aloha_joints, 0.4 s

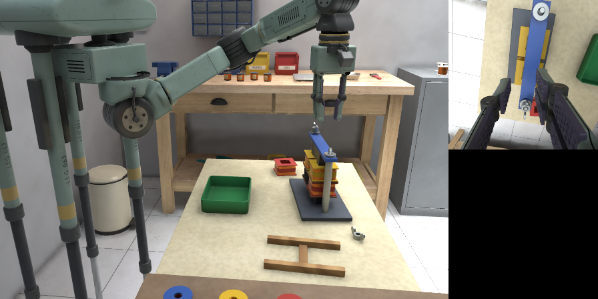R joints -59 114 73 85 67 107 25, 726 100 218, 1 0 -100, -85 -52 -1, 32. Torso joints 587. Base. Camera 886 -757 429, -42 84 -33, 90 44 -1
[-1.021, 1.991, 1.276, 1.477, 1.165, 1.876, 0.436, 0.26, 0.587, 0.000, 0.000, 0.000]

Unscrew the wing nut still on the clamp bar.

[-1.176, 1.951, 1.216, 1.569, 1.173, 1.906, 0.610, 0.26, 0.587, 0.000, 0.000, 0.000]
